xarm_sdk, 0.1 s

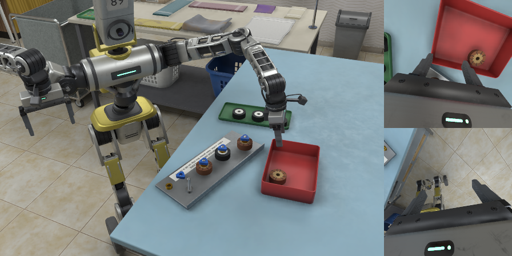R 345 -312 281, 0 0 -100, 0 -100 0, 110. L 563 394 108, 13 14 -98, 73 -69 0, 70. Base. Camera 1339 -310 891, -73 34 -59, 45 89 -5
right.set_servo_cartesian([345.1, -312.3, 281.2, -179.9, 0.0, 0.0])
right.set_gripper_position(850)
left.set_servo_cartesian([563.3, 393.6, 108.2, 179.7, -11.0, 46.5])
left.set_gripper_position(543)
base.move(0.0, 0.0, 0.0)

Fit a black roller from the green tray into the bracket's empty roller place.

right.set_servo_cartesian([344.9, -312.3, 281.6, -180.0, 0.0, 0.0])
left.set_servo_cartesian([520.0, 428.6, 107.3, 179.9, -8.2, 47.5])
left.set_gripper_position(574)
base.move(-0.1, -0.1, 0.0)
